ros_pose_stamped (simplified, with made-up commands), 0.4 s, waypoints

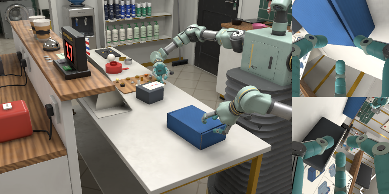R 382 -466 862, 37 89 -26, 17 21 96, 24, tips 0 -20 146, 17 10 147, -17 10 147. L 511 145 908, 7 -69 -72, -8 72 -69, 47, tips 0 32 147, 27 -15 147, -27 -16 147. Base. Camera 1263 981 1531, -43 -80 -42, -88 47 0
right_pose: {position: {x: 0.3823, y: -0.4664, z: 0.8619}, orientation: {x: 0.184, y: 0.772, z: 0.600, w: 0.099}}
right_gripper: {position: 0.0242}
right_thumb: {thumb_x: 0.0000, thumb_y: -0.0202, thumb_z: 0.1463}
right_index: {index_x: 0.0172, index_y: 0.0101, index_z: 0.1469}
right_middle: {middle_x: -0.0174, middle_y: 0.0103, middle_z: 0.1467}
left_pose: {position: {x: 0.5108, y: 0.1454, z: 0.9079}, orientation: {x: -0.049, y: 0.926, z: -0.373, w: 0.016}}
left_gripper: {position: 0.0473}
left_thumb: {thumb_x: 0.0000, thumb_y: 0.0322, thumb_z: 0.1468}
left_index: {index_x: 0.0273, index_y: -0.0155, index_z: 0.1468}
left_middle: {middle_x: -0.0271, middle_y: -0.0156, middle_z: 0.1465}
base: {forward: 0.0000, left: 0.0000, turn_left: 0.000}

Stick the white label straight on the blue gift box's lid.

right_pose: {position: {x: 0.4061, y: -0.4438, z: 0.8627}, orientation: {x: 0.184, y: 0.772, z: 0.600, w: 0.099}}
right_gripper: {position: 0.0244}
right_thumb: {thumb_x: 0.0000, thumb_y: -0.0203, thumb_z: 0.1464}
right_index: {index_x: 0.0174, index_y: 0.0103, index_z: 0.1470}
right_middle: {middle_x: -0.0173, middle_y: 0.0103, middle_z: 0.1468}
left_pose: {position: {x: 0.5112, y: 0.1454, z: 0.9087}, orientation: {x: -0.048, y: 0.926, z: -0.373, w: 0.016}}
left_gripper: {position: 0.0476}
left_thumb: {thumb_x: 0.0000, thumb_y: 0.0325, thumb_z: 0.1469}
left_index: {index_x: 0.0277, index_y: -0.0155, index_z: 0.1466}
left_middle: {middle_x: -0.0275, middle_y: -0.0157, middle_z: 0.1466}
base: {forward: 0.0001, left: 0.0002, turn_left: 0.000}
